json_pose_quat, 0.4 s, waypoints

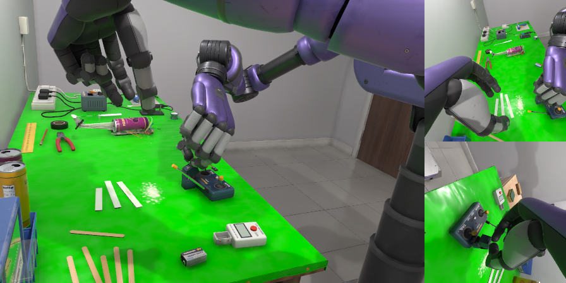R 645 -237 79, 51 1 -86, -12 99 -6, 0, tips 29 67 196, 34 98 198, 9 76 130, -17 70 116, -37 69 104. L 819 -111 289, -35 -9 -93, -33 94 4, 73, tips 27 -32 217, 41 -131 219, 11 -132 219, -17 -71 115, -37 -68 104. Camera 935 549 443, -39 -86 -33, -92 38 10
{"right": {"position": [0.645, -0.237, 0.079], "rotation": [0.267, -0.064, 0.962, -0.014], "gripper": 0.000, "thumb": [0.029, 0.067, 0.196], "index": [0.034, 0.098, 0.198], "middle": [0.009, 0.076, 0.130], "ring": [-0.017, 0.070, 0.116], "little": [-0.037, 0.069, 0.104]}, "left": {"position": [0.819, -0.111, 0.289], "rotation": [0.183, 0.169, -0.968, 0.014], "gripper": 0.073, "thumb": [0.027, -0.032, 0.217], "index": [0.041, -0.131, 0.219], "middle": [0.011, -0.132, 0.219], "ring": [-0.017, -0.071, 0.115], "little": [-0.037, -0.068, 0.104]}}

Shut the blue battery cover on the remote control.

{"right": {"position": [0.638, -0.238, 0.069], "rotation": [0.227, -0.068, 0.971, -0.017], "index": [0.032, 0.098, 0.198], "middle": [0.010, 0.076, 0.130], "ring": [-0.018, 0.070, 0.116], "little": [-0.037, 0.069, 0.105]}, "left": {"middle": [0.011, -0.131, 0.218], "ring": [-0.017, -0.070, 0.115], "little": [-0.036, -0.069, 0.104]}}
